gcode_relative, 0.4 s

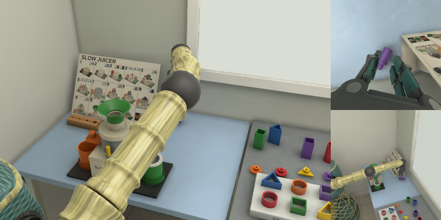R 990 -184 132, -3 12 -99, 41 91 10, 34. Base. Camera -293 -594 926, 80 28 -53, 32 -95 -1

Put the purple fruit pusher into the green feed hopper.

G91 G1 X49.8 Y-26.7 Z-44.0 A3.7 B0.4 C-6.6 S39.0
